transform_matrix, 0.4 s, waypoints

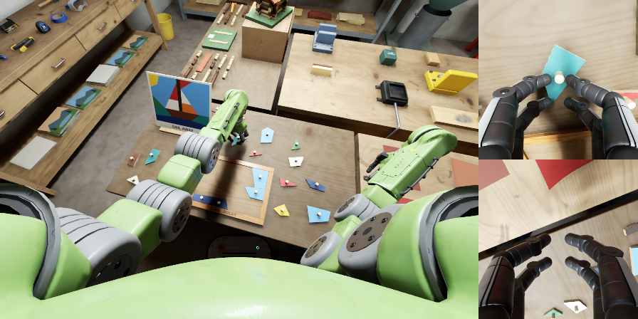R 382 -538 111, 0 0 -100, -81 58 0, 17, tips 18 -17 146, 18 17 147, -18 17 146, -18 -17 146. L 616 15 33, -1 0 -100, -45 -89 0, 17, tips 18 16 146, 18 -17 146, -18 -16 146, -18 16 146. Base. Head 0 62. Camera 99 -2 787, 47 0 -88, 0 -100 0
right matrix: -0.580 -0.815 0.001 0.382 -0.815 0.580 -0.001 -0.538 0.000 -0.002 -1.000 0.111; gripper: 0.017; thumb: 0.018 -0.017 0.146; index: 0.018 0.017 0.147; middle: -0.018 0.017 0.146; ring: -0.018 -0.017 0.146
left matrix: 0.891 -0.454 -0.007 0.616 -0.454 -0.891 0.002 0.015 -0.007 0.001 -1.000 0.033; gripper: 0.017; thumb: 0.018 0.016 0.146; index: 0.018 -0.017 0.146; middle: -0.018 -0.016 0.146; ring: -0.018 0.016 0.146
base: 0.000 0.000 0.000
head: 0.005 1.081

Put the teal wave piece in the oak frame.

right matrix: -0.580 -0.815 0.001 0.382 -0.815 0.580 -0.001 -0.539 0.000 -0.002 -1.000 0.111; thumb: 0.018 -0.016 0.146; index: 0.018 0.017 0.146; ring: -0.018 -0.016 0.146
left matrix: 0.891 -0.453 -0.003 0.616 -0.453 -0.891 0.001 0.014 -0.004 0.000 -1.000 0.027; gripper: 0.006; thumb: 0.018 0.010 0.144; index: 0.018 -0.009 0.144; middle: -0.018 -0.008 0.144; ring: -0.018 0.008 0.144
head: 0.007 1.079
